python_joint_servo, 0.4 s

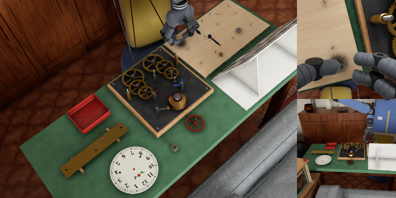R joints 122 31 -113 132 -68 16 -78, 551 -92 908, 0 0 -100, -4 -100 0, 18, tips 0 -21 159, 15 19 160, -15 20 160. Torso joints 551. Camera 1396 -490 1929, -52 13 -84, 39 91 -10
arm.servo_j([2.125, 0.538, -1.964, 2.307, -1.194, 0.286, -1.368])
arm.gripper.move(0.018)
arm.move_thumb(0.000, -0.021, 0.159)
arm.move_index(0.015, 0.019, 0.160)
arm.move_middle(-0.015, 0.020, 0.160)
torso.move(0.551)

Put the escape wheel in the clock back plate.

arm.servo_j([2.075, 0.484, -1.948, 2.360, -1.172, 0.223, -1.254])
arm.gripper.move(0.019)
arm.move_index(0.015, 0.020, 0.160)
